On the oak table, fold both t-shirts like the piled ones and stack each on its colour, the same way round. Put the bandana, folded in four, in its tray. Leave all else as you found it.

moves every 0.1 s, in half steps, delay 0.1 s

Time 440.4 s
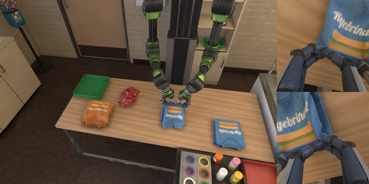C547 R538775474499600498412501548000t500494641i512506643m488506644e517719570 L567775467500600498400500495000t500504641i512494644m488500642e625719546

R497456490490500499500 L499456490491500507500
R497456488488500499500 L499456488490500505500
R497456486488500499500 L499454486490500505500
R497454486488500499500 L497454486490500505500
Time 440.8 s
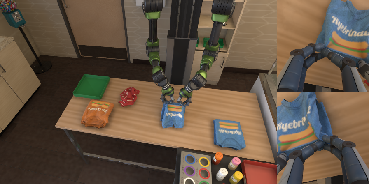C547 R537769472500600492412503548000t500494641i512506643m488506644e517719571 L567769465496600493400496495000t500504641i512494644m488500642e626719547

R497454486488500499500 L497454486488500505500
R497454486488500501500 L497456486488500505500
R495456486488500501500 L497456486488500503500
R495454484488500503500 L497454484488500503500
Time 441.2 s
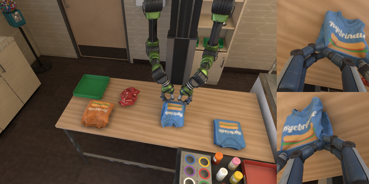C547 R537761469500599485412507548000t500494641i512506643m488506644e517719571 L566761462493599487400493496000t500504641i512494644m488500642e626719547

R494454482486500503500 L496454482488500503500
R496454478486500503500 L496454478486500503500i500519490
R496454478486500503500 L496454478486500503500
R494452476486500503500 L494452476484500503500
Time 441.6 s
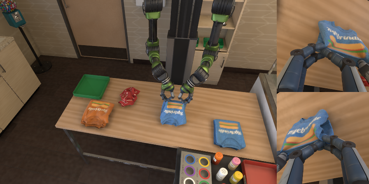C547 R536754466499598478412509547000t500494641i512506643m488506644e517719570 L565754459492598480400491496000t500504641i512494644m488500642e625719546

R494452474484500503500 L494452474484500503500
R494452472484500503500 L494452472484498503500
R494454472484500503500 L494454472484498503500
R494454472484500503500 L494454472484500503500
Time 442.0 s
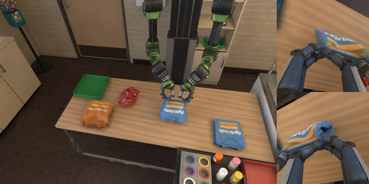C547 R535748462497596471412511546000t500494641i512506643m488506644e517719569 L564748455490596473401489497000t500503641i512494644m488500642e625719545

R494454472484502503500m500483491 L494454472484500503500
R494456472484502503500 L494456472484500503500
R494456472484500503500 L494456472486500503500
R494458474486500503500 L494458472486500503500
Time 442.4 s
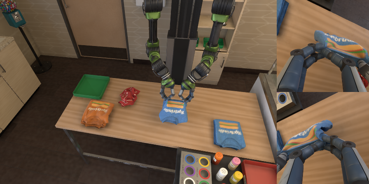C547 R534741457495593464412513546000t500494641i512506643m488506644e517719567 L563741450489593465401487497000t500503641i512494644m488500642e624719543

R494460474486500503500 L494460474486500503500
R494460474486500503500 L494462474486500503500
R494460474486500503500 L496460474486500503500
R494460474486500503500 L496460474486500503500
